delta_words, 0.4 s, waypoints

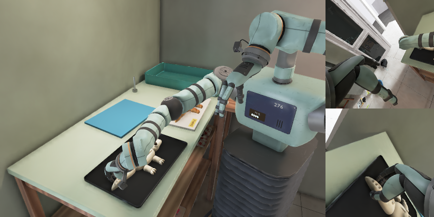R -149 596 568, 9 98 17, -88 0 48, 27, tips 12 18 104, 18 58 106, 3 58 105. L 177 258 501, 0 100 0, 74 0 67, 81, tips 13 10 103, 18 -89 104, 3 -90 105. Base. Camera 1474, 1 47 88, 100 -2 0

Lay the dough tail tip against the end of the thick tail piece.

R up 5 open 6t500498500i500504500m500503500 L right 0
